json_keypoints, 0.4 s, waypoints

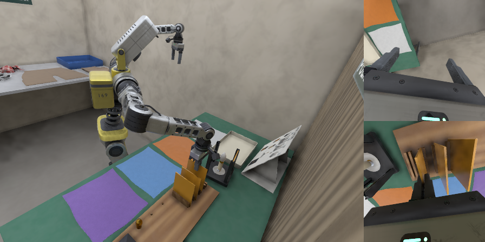R 300 -542 983, 0 0 -100, -89 -46 0, 3. L 453 190 1312, 0 0 -100, 0 100 0, 110. Base. Camera -99 -1059 1596, 41 76 -50, 91 -41 13
{"right": {"points": [299.6, -542.4, 1103.1, 310.2, -536.8, 983.1, 289.5, -547.6, 983.0]}, "left": {"points": [453.0, 190.0, 1432.4, 452.9, 255.0, 1312.4, 453.1, 125.0, 1312.4]}, "base": [0.0, 0.0, 0.000]}

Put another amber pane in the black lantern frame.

{"right": {"points": [307.6, -540.2, 1257.4, 316.9, -535.2, 1137.5, 298.9, -544.6, 1137.4]}, "left": {"points": [453.1, 190.3, 1432.2, 453.0, 255.3, 1312.2, 453.2, 125.3, 1312.2]}}
